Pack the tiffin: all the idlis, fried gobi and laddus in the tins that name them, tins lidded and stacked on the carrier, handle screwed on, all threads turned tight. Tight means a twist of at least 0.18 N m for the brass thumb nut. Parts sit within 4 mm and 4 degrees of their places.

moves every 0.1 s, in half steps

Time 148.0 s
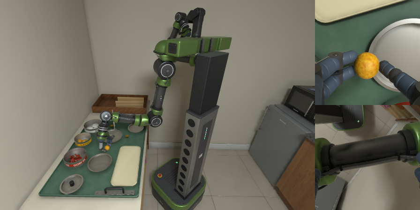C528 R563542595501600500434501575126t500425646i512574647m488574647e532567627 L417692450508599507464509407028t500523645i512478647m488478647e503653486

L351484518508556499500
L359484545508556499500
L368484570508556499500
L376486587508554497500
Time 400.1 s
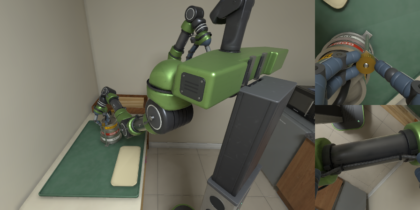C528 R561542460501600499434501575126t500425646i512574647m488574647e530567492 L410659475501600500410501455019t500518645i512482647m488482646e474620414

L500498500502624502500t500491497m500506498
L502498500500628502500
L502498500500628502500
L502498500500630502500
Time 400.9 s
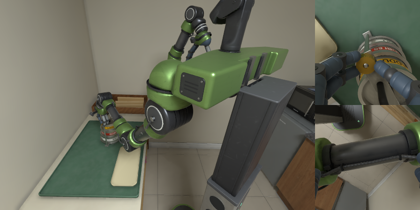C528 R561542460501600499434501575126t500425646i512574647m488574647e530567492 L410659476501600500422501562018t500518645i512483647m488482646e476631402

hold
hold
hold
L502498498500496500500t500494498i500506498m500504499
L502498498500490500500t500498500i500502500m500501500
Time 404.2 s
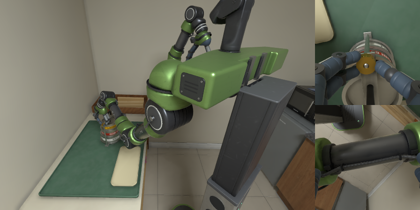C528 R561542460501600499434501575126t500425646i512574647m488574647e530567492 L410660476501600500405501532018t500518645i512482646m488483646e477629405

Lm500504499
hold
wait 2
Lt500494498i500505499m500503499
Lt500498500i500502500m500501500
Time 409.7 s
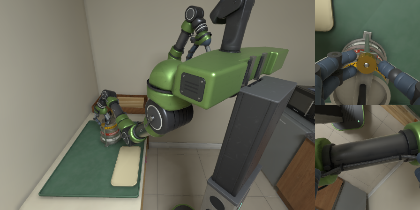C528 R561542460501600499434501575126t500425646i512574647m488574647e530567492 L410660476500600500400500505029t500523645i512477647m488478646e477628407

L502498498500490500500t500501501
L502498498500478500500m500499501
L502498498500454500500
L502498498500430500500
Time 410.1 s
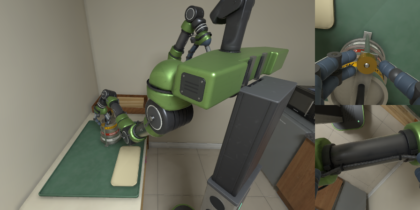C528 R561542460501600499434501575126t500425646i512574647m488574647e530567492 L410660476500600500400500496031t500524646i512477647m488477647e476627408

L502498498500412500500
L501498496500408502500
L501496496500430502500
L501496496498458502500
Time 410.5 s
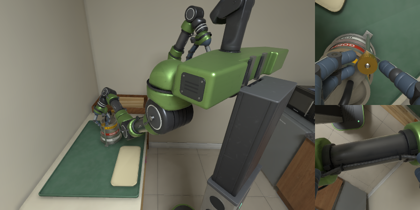C528 R562542460501600499434501575126t500425646i512574647m488574647e530567492 L410660475501600500411501454032t500524646i512477647m488475647e474621413

Lm500502499
hold
L502498498500498500500
hold
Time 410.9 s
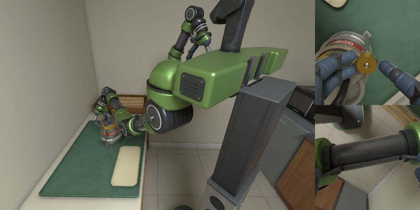C528 R562542460501600499434501575126t500425646i512574647m488574647e530567492 L410660475500600500416500446031t500524646i512477647m488477646e474619415

hold
hold
L501500496
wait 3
Lt500495500i500505500m500504500
Lt500494500
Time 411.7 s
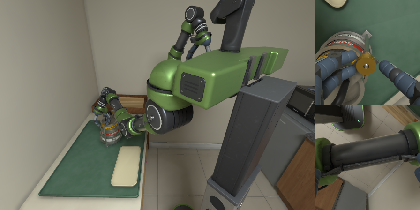C528 R562542460501600499434501575126t500425646i512574647m488574647e530567492 L410660475500600500416500446029t500524646i512477647m488477646e474620414

Lt500494500i500505500m500505500
Lt500494500i500505500m500505500
Lt500499500i500505500m500505500
Li500502500m500499500
Lt500488495i500508497m500508497
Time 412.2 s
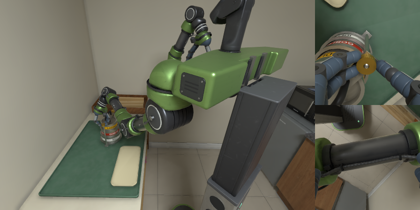C528 R562542460501600499434501575126t500425646i512574647m488574647e530567492 L410660475500600500415500447021t500520646i512483647m488481647e474620414

Lt500477490i500515494m500515494
L500498498500504500500t500470484i500521490m500522491
L500496498502522500500t500472485
L500496498502542500500t500473486i500522490
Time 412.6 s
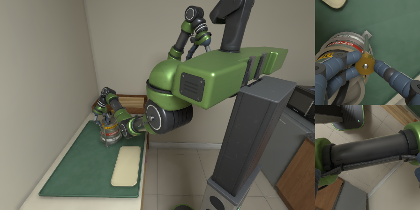C528 R561542460501600499434501575126t500425646i512574647m488574647e530567492 L410660475501600500413500451016t500516645i512483646m488483646e474620414

L502496498502542500500
Lm500521491
L502496498500514502500
hold
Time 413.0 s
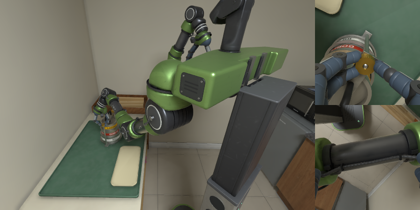C528 R561542460501600499434501575126t500425646i512574647m488574647e530567492 L410660475501600501407501464016t500516645i512483646m488483646e475623412

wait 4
L502494498
hold
hold
L502494498500518500500
L502494498500530500500
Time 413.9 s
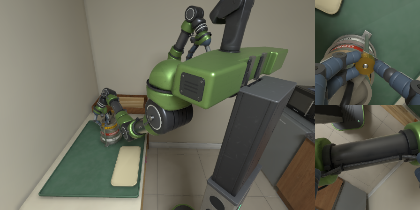C528 R561542460501600499434501575126t500425646i512574647m488574647e530567492 L410660475500600501406500465016t500516645i512483646m488483646e475623412

L502494498500530500500
hold
hold
L502494498500506502500
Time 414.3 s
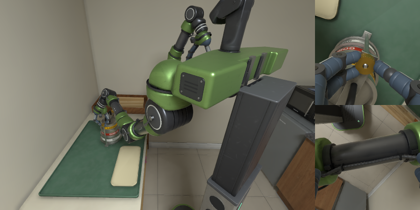C528 R561542460501600499434501575126t500425646i512574647m488574647e530567492 L410660475501600500403501477016t500516645i512483647m488483646e476625410

hold
hold
L502494498500518500500
L502494498500530500500
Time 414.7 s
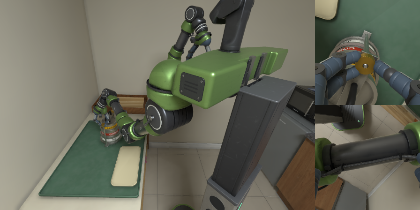C528 R561542460501600499434501575126t500425646i512574647m488574647e530567492 L410660475500600500402500479016t500516645i512483647m488484646e476625410

L502494498500532500500
Lt500475487i500524489
hold
hold
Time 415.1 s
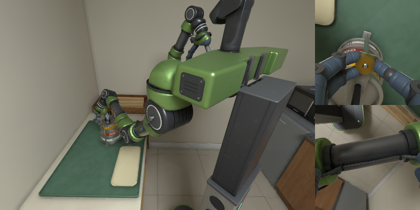C528 R561542460501600499434501575126t500425646i512574647m488574647e530567492 L410660475500600500400500491016t500516645i512482647m488484646e476626409

hold
hold
L502494498500518500500
L502494498500530500500
L502494498500532500500
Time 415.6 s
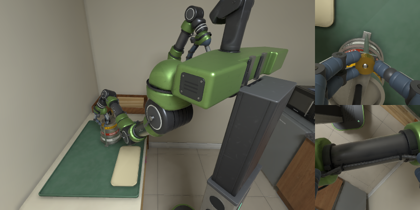C528 R561542460501600499434501575126t500425646i512574647m488574647e530567492 L410660475500600500400500497016t500516645i512483646m488483646e476627408

hold
hold
hold
hold
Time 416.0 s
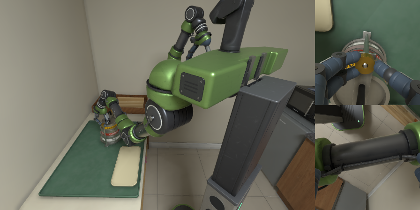C528 R561542460501600499434501575126t500425646i512574647m488574647e530567492 L409660475500600500400500505016t500516645i512483646m488484646e477628407

hold
Lt500487495i500513495m500511496
Lt500499500i500501500m500500501
Lt500502500i500499500m500498500
Lt500503500i500498500m500497500
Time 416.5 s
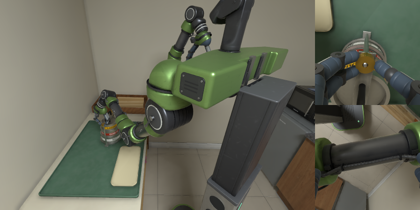C528 R562542460501600499434501575126t500425646i512574647m488574647e530567492 L410659475500600500400500506021t500518645i512480647m488481647e477628407

Lt500503499i500497499m500497499
L502496498t500508500i500493500m500493500
L502482498t500514501i500487500m500485500
L504462497i500489500
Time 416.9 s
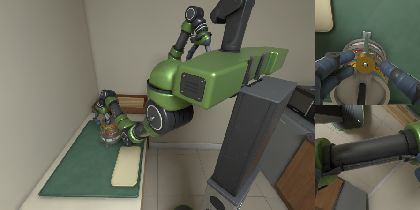C528 R561542460501600500434501575126t500425646i512574647m488574647e530567492 L410658475500600500400500506040t500528645i512472647m488472647e476628407

L507436493t500508500m500492500
L516416484
L535416459
L556424436t500501500
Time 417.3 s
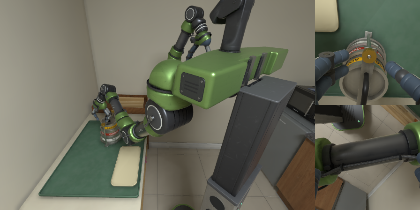C528 R561542460501600499434501575126t500425646i512574647m488574647e530567492 L412647472500600500400500506050t500534645i512467647m488467647e476627408

L573436416500500500500
L582444406
L582450404
L577456411
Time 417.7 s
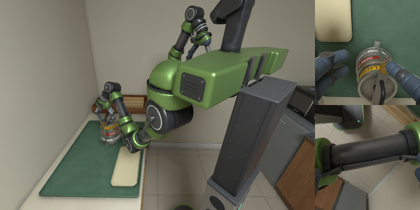C528 R562542460501600499434501575126t500425646i512574647m488574647e530567492 L423638459499600501400499506050t500534645i512467647m488467647e481634402

L563466427
L547474445
L530484466
hold
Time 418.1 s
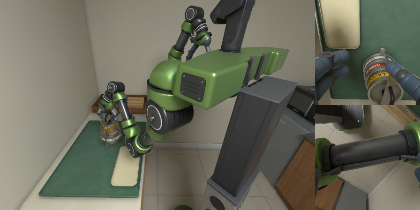C528 R562542460501600499434501575126t500425646i512574647m488574647e530567492 L430635451500600501400500506050t500534645i512467647m488467647e485638398

hold
hold
hold
hold
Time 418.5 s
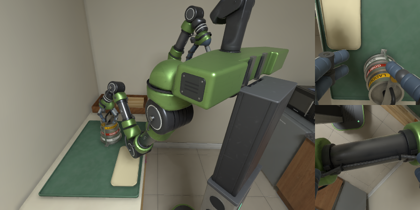C528 R561542460501600499434501575126t500425646i512574647m488574647e530567492 L431635451500600500400500506050t500534645i512467647m488467647e485638398

hold
hold
hold
hold
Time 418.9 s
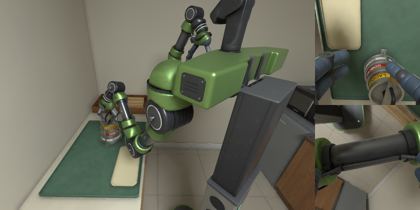C528 R562542460501600499434501575126t500425646i512574647m488574647e530567492 L431635451500600500400500506050t500534645i512467647m488467647e485638398

done
